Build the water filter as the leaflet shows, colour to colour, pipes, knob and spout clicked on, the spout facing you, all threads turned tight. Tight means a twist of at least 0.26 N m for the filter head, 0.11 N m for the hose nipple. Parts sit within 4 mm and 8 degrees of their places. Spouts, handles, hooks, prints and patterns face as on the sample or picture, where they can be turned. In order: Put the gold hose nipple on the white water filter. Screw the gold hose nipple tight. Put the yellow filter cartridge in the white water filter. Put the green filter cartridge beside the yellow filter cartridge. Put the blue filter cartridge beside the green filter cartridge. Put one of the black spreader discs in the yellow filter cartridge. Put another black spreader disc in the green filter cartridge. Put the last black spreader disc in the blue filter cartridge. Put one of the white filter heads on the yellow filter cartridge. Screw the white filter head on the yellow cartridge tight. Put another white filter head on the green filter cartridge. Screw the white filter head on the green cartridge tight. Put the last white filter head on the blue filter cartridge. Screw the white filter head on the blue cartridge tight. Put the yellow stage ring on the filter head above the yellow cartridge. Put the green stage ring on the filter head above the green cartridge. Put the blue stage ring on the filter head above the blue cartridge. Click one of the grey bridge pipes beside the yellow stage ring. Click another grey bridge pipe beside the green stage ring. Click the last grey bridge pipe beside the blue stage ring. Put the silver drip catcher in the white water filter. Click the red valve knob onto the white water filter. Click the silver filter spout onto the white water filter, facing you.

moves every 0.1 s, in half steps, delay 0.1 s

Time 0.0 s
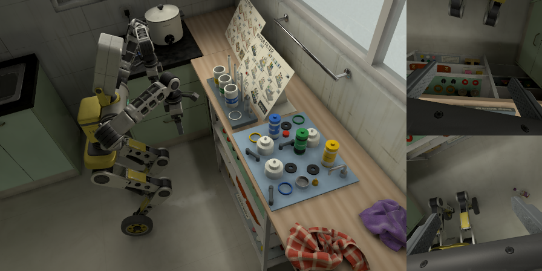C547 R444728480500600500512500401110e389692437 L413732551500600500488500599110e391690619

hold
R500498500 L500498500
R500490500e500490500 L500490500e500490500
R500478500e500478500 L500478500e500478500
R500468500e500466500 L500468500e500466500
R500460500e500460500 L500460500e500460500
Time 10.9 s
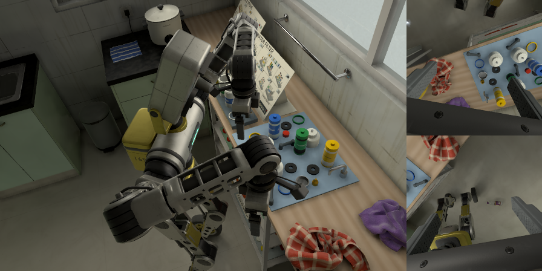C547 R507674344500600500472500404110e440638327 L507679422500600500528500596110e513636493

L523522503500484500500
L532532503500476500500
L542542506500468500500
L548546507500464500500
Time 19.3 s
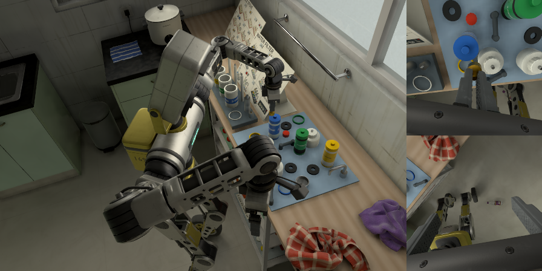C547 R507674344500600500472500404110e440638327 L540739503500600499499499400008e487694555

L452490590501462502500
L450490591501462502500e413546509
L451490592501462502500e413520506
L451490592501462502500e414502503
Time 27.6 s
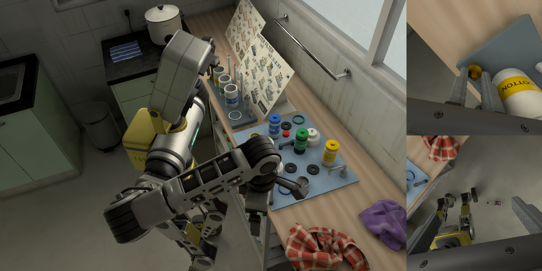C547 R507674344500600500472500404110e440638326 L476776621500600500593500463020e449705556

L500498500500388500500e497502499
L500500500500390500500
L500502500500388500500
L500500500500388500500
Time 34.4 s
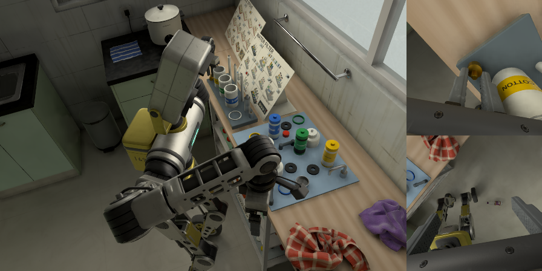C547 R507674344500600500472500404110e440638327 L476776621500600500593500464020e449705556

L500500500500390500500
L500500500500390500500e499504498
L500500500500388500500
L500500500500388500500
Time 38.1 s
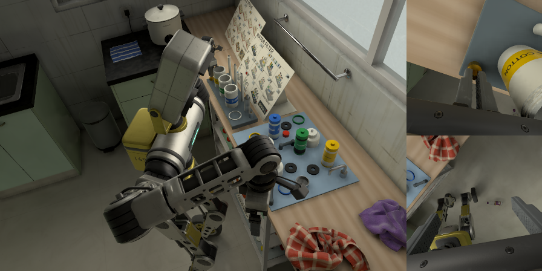C547 R507674344500600500472500404110e440638326 L476776621500600500522500402008e449705556

L498500501501610502500
L498500501501612502500e500504500
L498500501500612500500
L498500501500612500500
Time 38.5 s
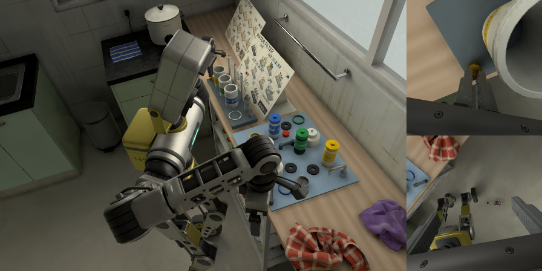C547 R507674344500600500472500404110e440638326 L476776620500600500443500418008e449705556

L498500501501612502500
L498500501501610502500
L498500501500610500500e499504498
L498500501500586500500
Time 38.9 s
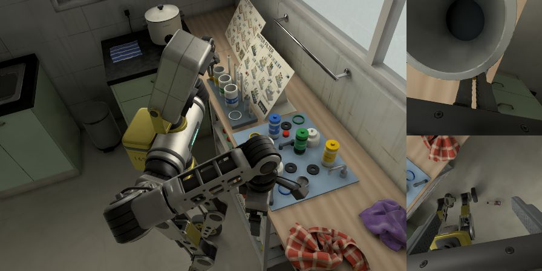C547 R507674344500600500472500404110e440638326 L476776620500600500403500477008e449704556

L498500501501544502500
hold
hold
L498500501500498500512
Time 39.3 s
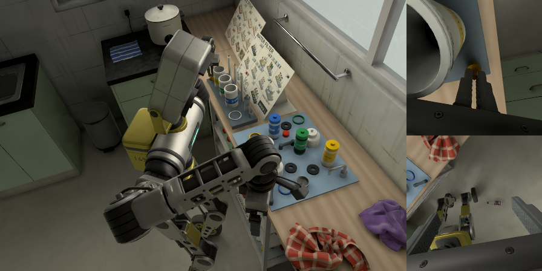C547 R507674344500600500472500404110e440638326 L476776620500600500401500517008e449705556

hold
hold
hold
L503500501500494500500
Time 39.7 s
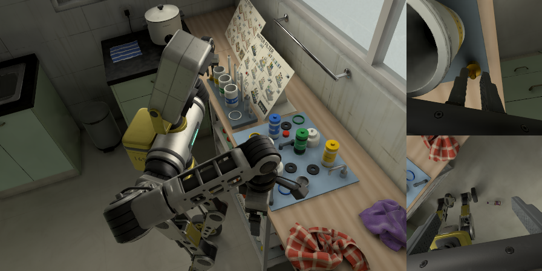C547 R507674344500600500472500404110e440638326 L476776621500600500401500516020e449705556

L502500499500456500500
L500500500500414500500
L498500501500396500500
L500500500500392500500e499504498
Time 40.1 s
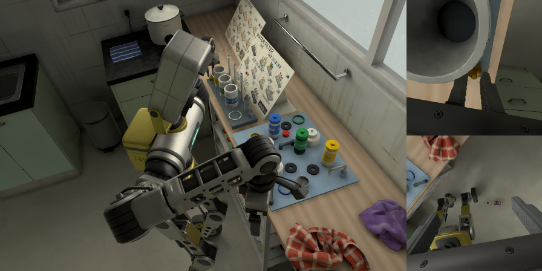C547 R507674344500600500472500404110e440638326 L476776621500600500407500464020e449704556

L502500499500390500500
L500500500500390500500
L500500500500392500500
L500500500500392500500e500504500
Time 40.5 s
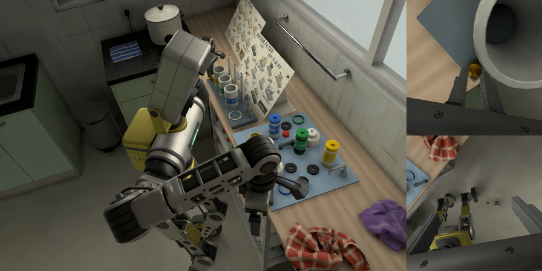C547 R507674344500600500472500404110e440638326 L476776621500600500462500408020e449705556

L500500500502392499500
L500500500502392499500
L500500500500392500500
L500500500500390500500
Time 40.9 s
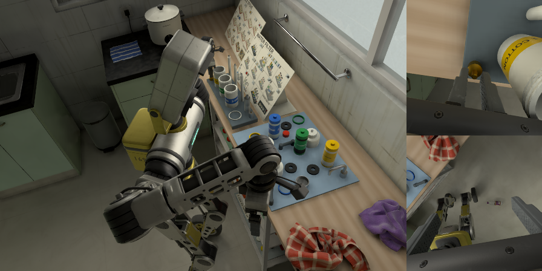C547 R507674344500600500472500404110e440638326 L476776621500600500541500409020e449705556

L500500500500390500500e500504500
L500500500499392498500
L500500500499392498500
L500498500500392500500
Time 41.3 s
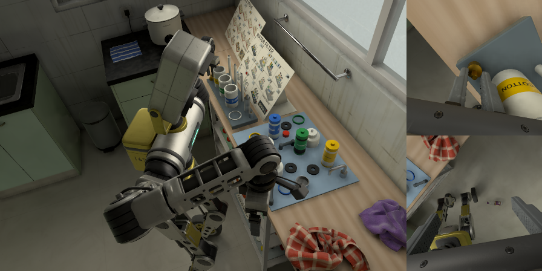C547 R507674344500600500472500404110e440638326 L476776621501600500594499467020e449705556

L500498500500392500500e496502498
L500500500500390500500
L500502500500390500500
L500500500500392500500
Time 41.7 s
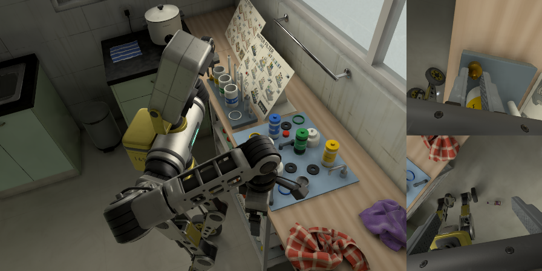C547 R507674344500600500472500404110e440638327 L476776621500600500589500546020e449705556

L500500500500392500500
L500500500500392500500e503504501
L500500500500392500500
L500500500500390500500
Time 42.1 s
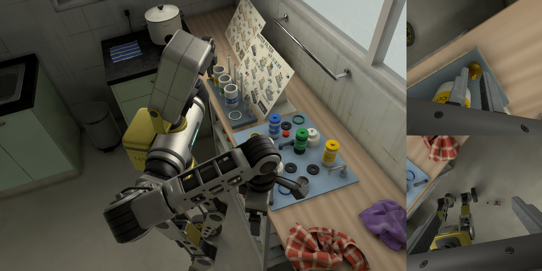C547 R507674344500600500472500404110e440638326 L476776621500600500528500596020e449705556

L500500500500390500500
L500498500499392498500e500504500
L500500500499392498500
L500500500500398500500
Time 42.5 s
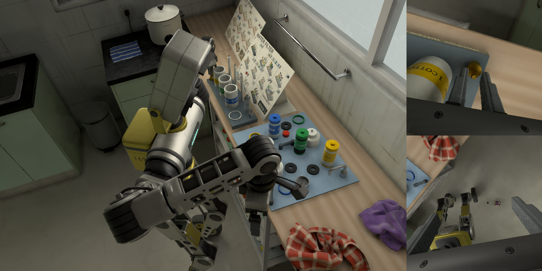C547 R507674344500600500472500404110e440638326 L476776621500600500449500586020e449705556

L500500500500436500500
L500500500500478500500
hold
L500500500500500500480
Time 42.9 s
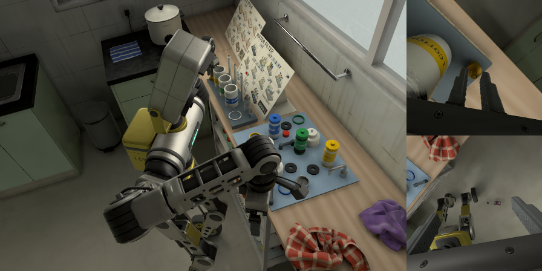C547 R507674344500600500472500404110e440638326 L476776621500600500427500568020e449705556

hold
hold
hold
L500500500500508500500
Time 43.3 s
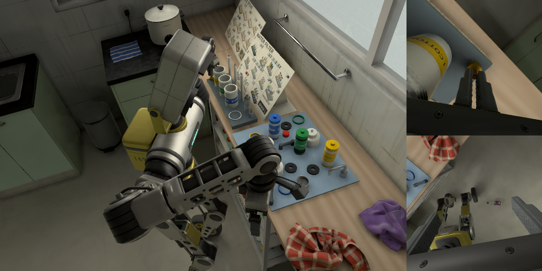C547 R507674344500600500472500404110e440638326 L476776621500600500427500568007e449705556

L500500500500544500500
L498500501500584500500
L498500501501602502500e496504498
L498500501501604502500
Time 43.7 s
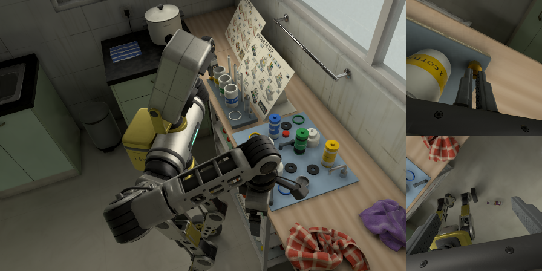C547 R507674344500600500472500404110e440638326 L476776621500600500470500596007e449705556

L498500501500604500500
L498500501500606500500
L498500501501606502500
L498500501501604502500
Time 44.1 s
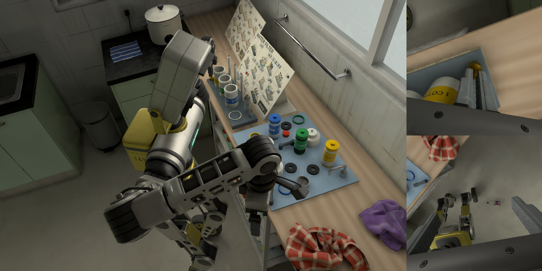C547 R507674344500600500472500404110e440638327 L476776620500600500547500588007e449704556

L498500501501604502500e500504500
L498500501500606500500
L498500501500606500500
L498500501502606499500
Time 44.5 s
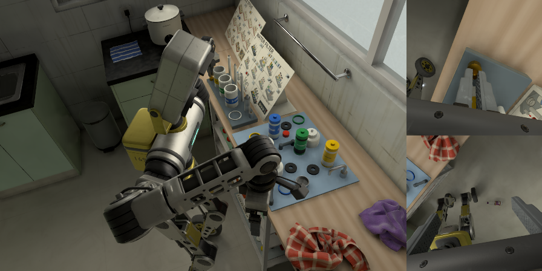C547 R507674344500600500472500404110e440638326 L476776620500600499596500530007e449705556

L498500501502606499500
L498500501501604502500e499504498
L498500501501604502500
L498500501500606500500
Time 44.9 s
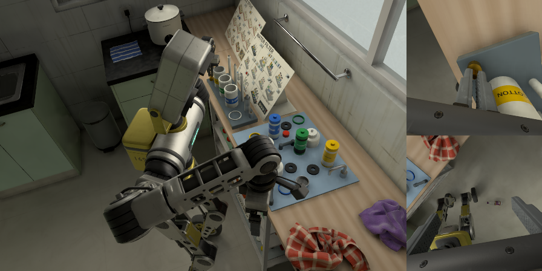C547 R507674344500600500472500404110e440638326 L476776620500600500589500454007e449705556

L500500500500606500500
L500500500500606500500
L498500501500606500500e500504500
L498500501500604500500
